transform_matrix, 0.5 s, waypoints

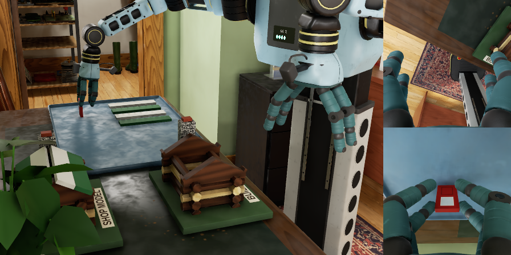R 319 -669 57, 15 -7 -99, 45 89 0, 23, tips 19 -22 130, 19 18 130, -19 24 131, -19 -24 131. L 507 262 255, 0 0 -100, 0 -100 0, 112, tips 19 66 131, 19 -66 131, -19 -66 131, -19 66 131. Base. Camera 1165 617 527, -68 -64 -35, -69 72 1
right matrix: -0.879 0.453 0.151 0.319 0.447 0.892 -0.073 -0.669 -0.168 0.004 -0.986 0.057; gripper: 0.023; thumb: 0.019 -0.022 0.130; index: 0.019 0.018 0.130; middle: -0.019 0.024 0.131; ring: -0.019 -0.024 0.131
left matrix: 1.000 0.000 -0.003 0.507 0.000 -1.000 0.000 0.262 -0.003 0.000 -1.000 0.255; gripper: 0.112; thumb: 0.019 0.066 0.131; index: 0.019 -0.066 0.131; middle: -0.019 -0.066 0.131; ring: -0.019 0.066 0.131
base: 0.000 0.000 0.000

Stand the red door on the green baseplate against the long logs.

right matrix: -0.886 0.445 0.133 0.324 0.440 0.896 -0.064 -0.640 -0.147 0.002 -0.989 0.094; gripper: 0.029; thumb: 0.019 -0.023 0.131; index: 0.019 0.023 0.131; middle: -0.019 0.023 0.131; ring: -0.019 -0.023 0.131
